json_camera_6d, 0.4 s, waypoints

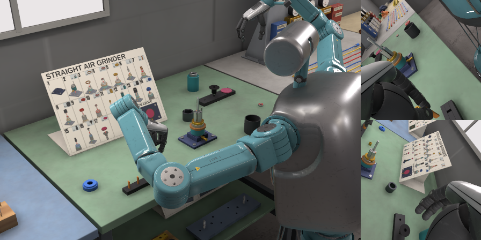R 280 -327 1785, 1 88 48, -98 10 -16, 57, tips 15 11 124, 24 82 125, 6 83 125. L -72 105 1441, 2 88 48, -66 37 -65, 0, tips 15 -41 124, 17 -53 125, 6 -44 68. Base. Camera 861, -1 -88 -48
{"right": {"position": [0.280, -0.327, 1.785], "rotation": [0.186, 0.470, -0.863, -0.983, 0.095, -0.160], "gripper": 0.057, "thumb": [0.015, 0.011, 0.124], "index": [0.024, 0.082, 0.125], "middle": [0.006, 0.083, 0.125]}, "left": {"position": [-0.072, 0.105, 1.441], "rotation": [0.752, 0.304, -0.585, -0.659, 0.375, -0.652], "gripper": 0.000, "thumb": [0.015, -0.041, 0.124], "index": [0.017, -0.053, 0.125], "middle": [0.006, -0.044, 0.068]}, "base": [0.000, 0.000, 0.000]}

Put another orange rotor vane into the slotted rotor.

{"right": {"position": [0.280, -0.327, 1.785], "rotation": [0.186, 0.470, -0.863, -0.983, 0.095, -0.160], "gripper": 0.057, "thumb": [0.015, 0.011, 0.124], "index": [0.024, 0.083, 0.125], "middle": [0.006, 0.083, 0.125]}, "left": {"position": [-0.036, 0.014, 1.499], "rotation": [0.939, 0.155, -0.306, -0.342, 0.484, -0.805], "gripper": 0.000, "thumb": [0.017, -0.051, 0.120], "index": [0.018, -0.044, 0.122], "middle": [0.006, -0.044, 0.064]}, "base": [0.000, 0.000, 0.000]}
